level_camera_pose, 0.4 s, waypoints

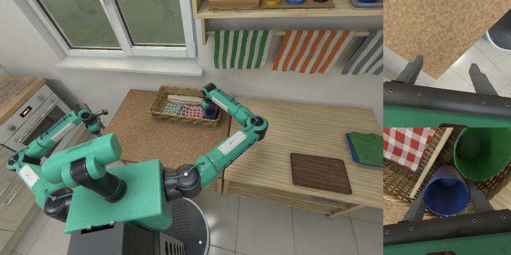R 25 940 801, 0 100 0, 87 0 49, 72. L -655 854 626, 0 100 1, 31 1 -95, 84. Base. Camera 1038, -9 80 59, 99 11 0
R506735450500600500587500549072 L336714407500600501531501405084 B500500500

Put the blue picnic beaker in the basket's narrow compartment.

R506736450500600500587500549069
